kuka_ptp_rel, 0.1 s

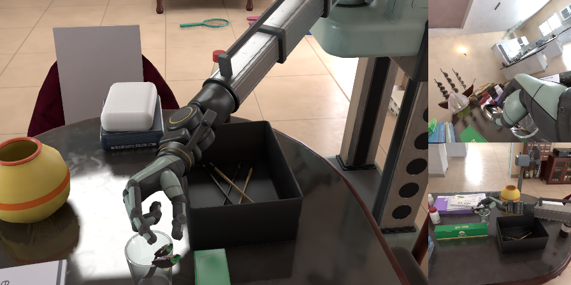R joints -50 75 189 160 113 -20 -49, 560 785 153, -24 92 -32, 92 32 24, 12, tips 15 28 124, 15 66 125, 7 44 69, -10 42 64. Torso joints 617. Camera 525 1231 613, -7 -82 -57, -100 9 0

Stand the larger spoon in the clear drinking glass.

PTP_REL {A1 0.27, A2 0.12, A3 -0.9, A4 -0.9, A5 -0.63, A6 -0.19, A7 0.60}
